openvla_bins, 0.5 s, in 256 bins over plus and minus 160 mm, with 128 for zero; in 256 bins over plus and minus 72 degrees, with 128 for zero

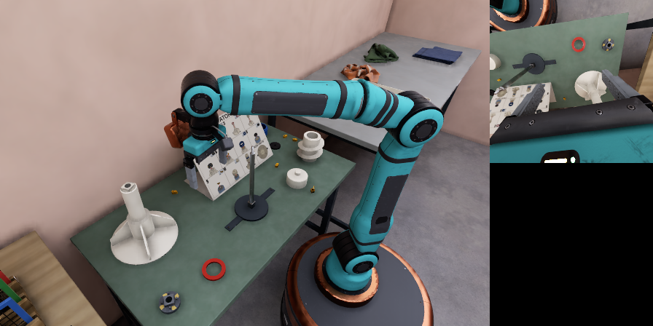R -96 22 792, 0 77 64, -57 52 -63, 110. Base. Camera 921, 0 -77 -64

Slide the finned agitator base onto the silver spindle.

82 113 132 134 123 134 255 128 128 128
